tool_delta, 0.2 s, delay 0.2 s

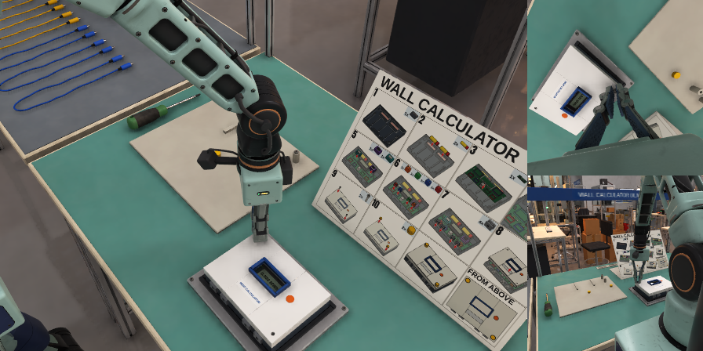R -9 717 542, 0 100 0, -14 -1 99, 7. Base. Camera 790, 0 73 68, 100 0 0

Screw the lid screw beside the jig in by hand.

R498500500500500602493 B500500500
